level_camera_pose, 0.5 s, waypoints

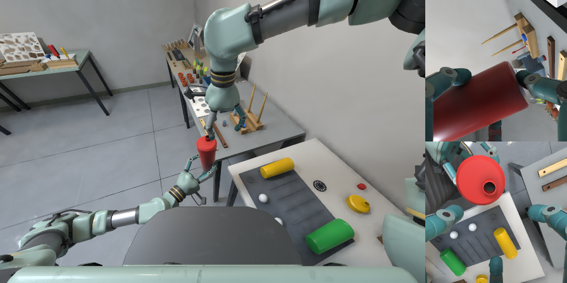R 29 314 342, 3 100 1, 57 -2 82, 84, tips 0 -50 146, 44 24 146, -44 25 146. L -19 505 323, 64 -1 77, 2 100 -1, 59, tips 0 34 146, 34 -21 146, -33 -21 146. Base. Head 0 48. Camera 1443, 0 75 66, 100 0 0
R507578335503600501557498582084t500500500i500500500m500500500 L495626331564499577502600499059t500500500i500500500m500500500 B500500500 E500500

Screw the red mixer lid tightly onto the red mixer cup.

R508578335502600501557498582085 L496626330564499577502600499044t500489497i465509487m533510487 B499499499
